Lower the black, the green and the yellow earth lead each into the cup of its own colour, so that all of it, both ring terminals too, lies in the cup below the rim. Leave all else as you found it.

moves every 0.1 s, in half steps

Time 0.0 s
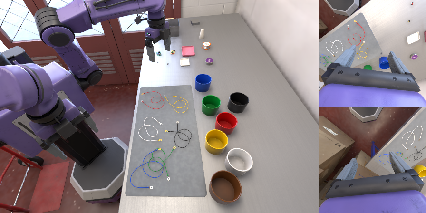C550 R430600306500600500566500575094e350558282 L488604412500600500566500575094e411550378

L500500500500500500477
L502504489
L508510472500498502500
L517520442
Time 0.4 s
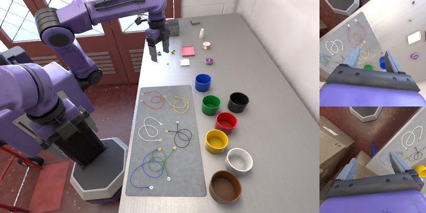C550 R430600306500600500566500575094e350558282 L489604410500600500565500576071e411550377

L526530411501496504500
L534540385500494502500e508514476
L537546370500492500500e510514476
L538550364500492498500e510510484
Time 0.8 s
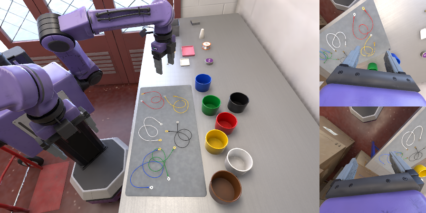C550 R430601306500600500566500575094e350558282 L493609396499600501563500577071e413552374

L538550362500490498500e515512483
L539550360498490498500e524512488
L539550360498490498500e532516487
L539550358498492498500e541518489
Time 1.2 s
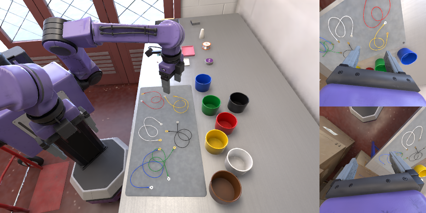C550 R430601306500600500566500575094e350558282 L500618372499600501559500581071e416555371

L539550358498492498500e549520492
L539550360498490498500e557528489
L539552360498490498500
L538562372498490498500e561544476
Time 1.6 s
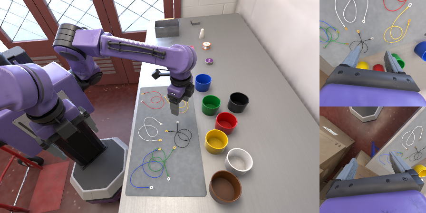C550 R430601306500600500566500575094e350558282 L506626350500600501555500584071e424559369

L532580389498492498500e559548474
L523586419
L514578453498496498500
L506556477
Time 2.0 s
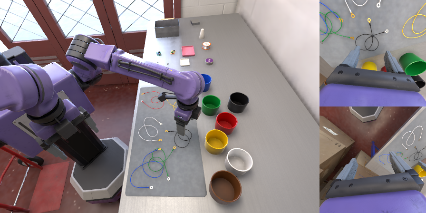C550 R430601306500600500566500575094e350558282 L510639338500600500552500585071e432566365

L503532493
hold
hold
hold
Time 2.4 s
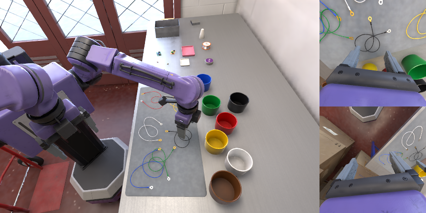C550 R430601306500600500566500575094e350558282 L510641337500600500552500586071e433567364

hold
L500502500
L500518500
L498536500
L498550500
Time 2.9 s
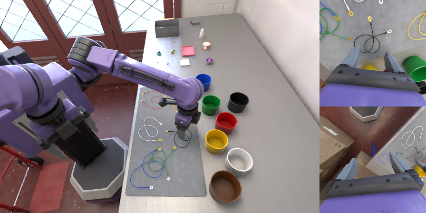C550 R430601306500600500566500575094e350558282 L510644337500600500552500586071e433567364

L498552498
L500546500
L500536500
L500526500
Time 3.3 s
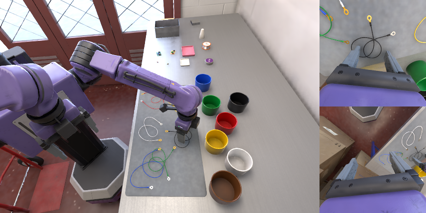C550 R430601306500600500566500575094e350558282 L510651337500600500552500586071e434570362

L500520500
L500516500
L500512500
L500510500
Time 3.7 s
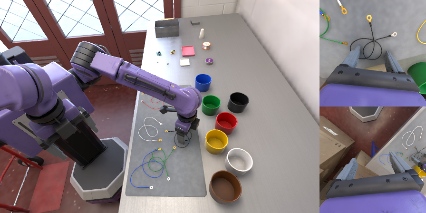C550 R429600306500600500566500575094e350558282 L510653337500600500552500586071e435570362

hold
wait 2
L500504500
L500500500500500502460
L500500500500500502460
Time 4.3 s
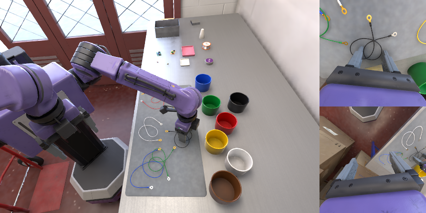C550 R429601306500600500566500575094e350558282 L510653337500600500552500586054e435570362

L500500500500500500460
L500500500500500500490
L500500500500500500490
L500500500500500500490
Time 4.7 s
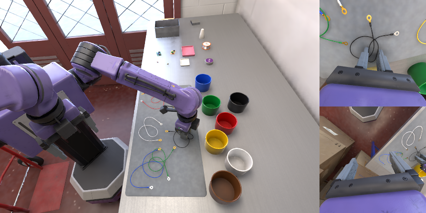C550 R430601306500600500566500575094e350558282 L510653337500600500552500586027e435570362

L500500500500500500490
L500500500500500500490
L500500500500500500491
L500500500500500500494
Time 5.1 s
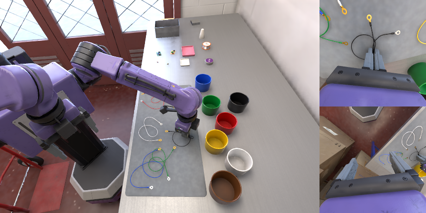C550 R430601306500600500566500575094e350558282 L510653337500600500552500586004e435570362

hold
hold
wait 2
L500500500500500500490
hold
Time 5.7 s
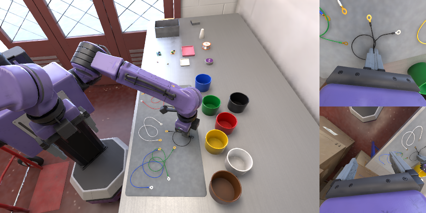C550 R430601306500600500566500575094e350558282 L510653337500600500552500586002e435570362

L500498500
L500488500
L500476500
L500454500
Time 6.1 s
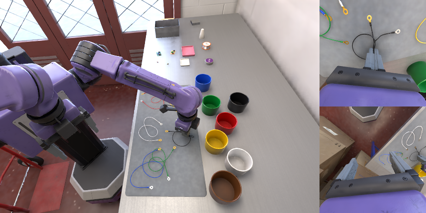C550 R430601306500600500566500575094e350558282 L510652337500600500552500586003e435570362

L500430502500502500500e489482510
L505404503500508500500
L513384506500516500500
L524376510500530498500
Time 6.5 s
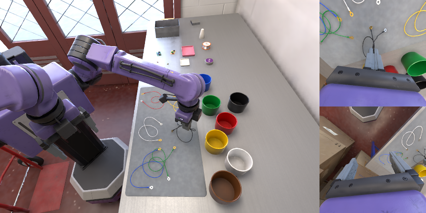C550 R429601306500600500566500575094e350558282 L511637337500600500556500583002e433566365

L539374518499542496500
L559384527499552494500
L577396536498558490500
L597420545497560484500
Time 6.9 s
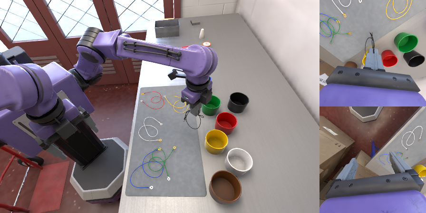C550 R429600306500600500566500575094e350558282 L520619341503600499576499565002e439565372

L612440552498562478500
L623462557499562470500
L632476559500564464500
L636488561501564457500e552538532
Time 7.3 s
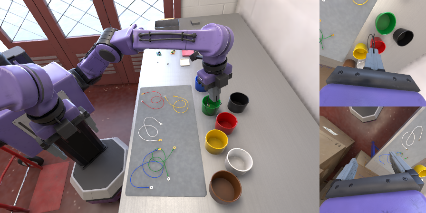C550 R430601306500600500566500575094e350558282 L538612350517598494592486536002e450570380

L638494562504562453500e548538531
L636498561508558450500e539532530
L631500557510554448500e534526531
L616500552510544450500e525520526
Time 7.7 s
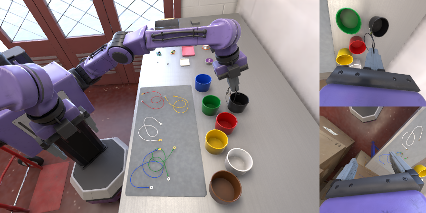C550 R430600306500600500566500575094e350558282 L559611360538592489592462506002e457576385

L601500544509534454500e517516519
L576500532506522463500e510510512
L557500523506512473500e506508509
L535500513
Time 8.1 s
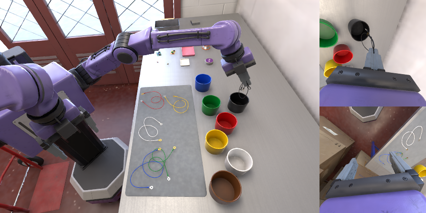C550 R430600306500600500566500575094e350558282 L570612365553584487584446494002e459578388

hold
L507500503499500496500
hold
L500500500500500498500
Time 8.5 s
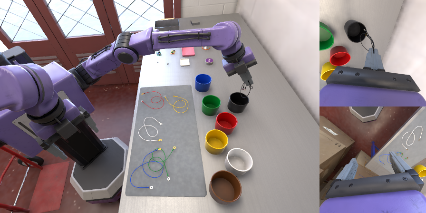C550 R430601306500600500566500575094e350558282 L572612366555582487582444493002e460578388

hold
hold
hold
hold
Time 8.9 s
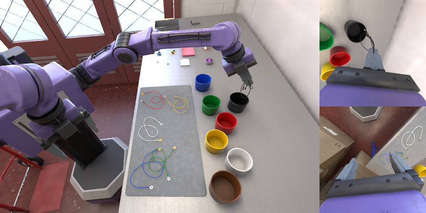C550 R430601306500600500566500575094e350558282 L572612366555582487582443493002e460578388

L490500502501500506500
L482506503502500512500
L480530503503500516500
L487556504503496518500
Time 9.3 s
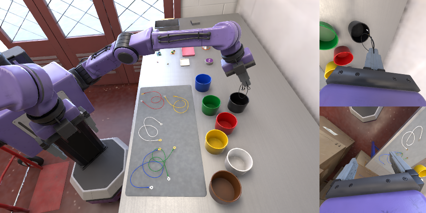C550 R430601306500600500566500575094e350558282 L570613366552585487585447493002e460579388

L508586509492480515500
L525600514480458513500
L530594521465430512500
L525574528456408513500
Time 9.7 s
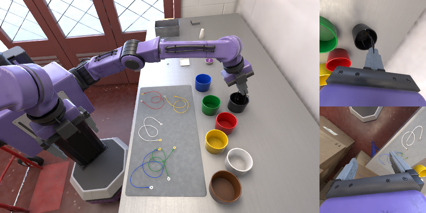C550 R430601306500600500566500575094e350558282 L573628368547588490588456519002e464586388

L515546532448394515500
L507526529445388513500
L500514524444386515500
L495510517444386515500
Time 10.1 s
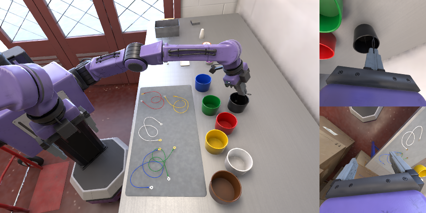C550 R430600306500600500566500575094e350558282 L574633372546589491562476575002e466590390

L492508512444384517500
L489508506446384519500
L486508502446384519500
L486508500446384519500
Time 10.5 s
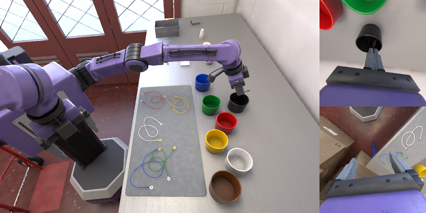C550 R430601306500600500566500575094e350558282 L572634374542590492506506600002e466590390

L486508498448382519500
L487508494448382519500
L487508492450380516500
L490510491450380516500
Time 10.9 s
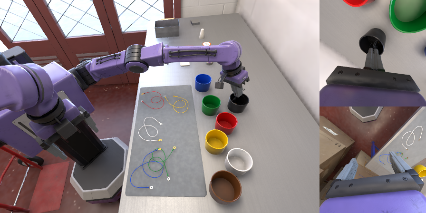C550 R430601306500600500566500575094e350558282 L570636373538592492445529578002e467591389

L492514489452380514500
L496520488452380514500
L504532485451380510500
L512540486451380508500
